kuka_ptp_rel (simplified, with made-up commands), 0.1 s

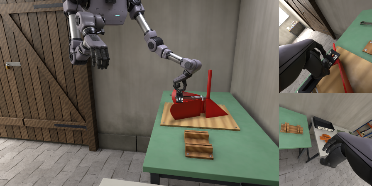R joints 8 5 124 4 -94 3, 474 -290 395, 0 0 -100, 100 0 0, 27, tips 15 26 125, 22 68 126, 5 68 125, -13 68 121, -33 69 109. L joints 28 8 43 16 -108 -166, 397 345 129, 0 0 -100, 94 34 -1, 5, tips 15 -31 109, 22 -58 110, 5 -45 63, -12 -43 56, -28 -40 51. Torso joints 733. Base. Camera 1238 -679 516, -75 59 -29, 62 78 -3

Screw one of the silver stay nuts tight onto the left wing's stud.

R: GRIP(27.4)
L: PTP_REL {A1 -0.16, A2 0.38, A3 0.56, A4 1.49, A5 0.00, A6 2.30}
L: GRIP(6.0)
L: SET_thumb({thumb_x -0.5, thumb_y 1.5, thumb_z 0.5})
L: SET_index({index_x 0.0, index_y -1.5, index_z 0.5})
